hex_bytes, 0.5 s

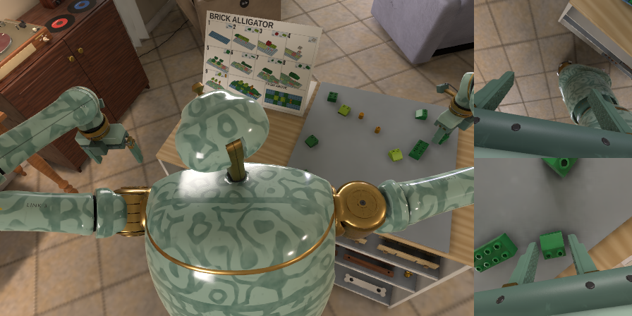R 570 828 609, 0 100 1, 85 0 53, 44. L -401 661 477, 0 100 0, 100 0 -5, 110. Base. Camera 857, -9 82 56, 99 11 0

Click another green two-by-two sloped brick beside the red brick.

7FB801801800800800FFF800800800800800800000800800800
